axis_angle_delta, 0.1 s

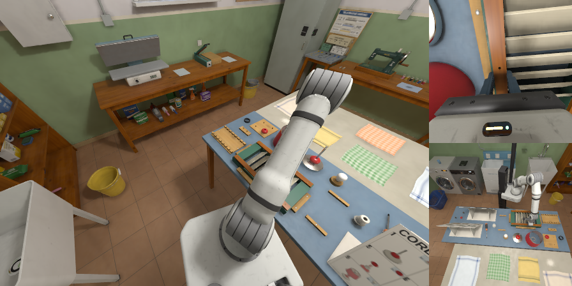R 356 -412 52, 0 0 -100, -30 96 0, 27. Base. Camera -2 126 772, 63 -21 -75, -32 -95 0

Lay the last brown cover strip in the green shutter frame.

position: -0.1 0.2 -0.3; rotation: 0.23 -0.32 0.92 1.1; gripper: 0.1
base: 0.0 0.0 0.0
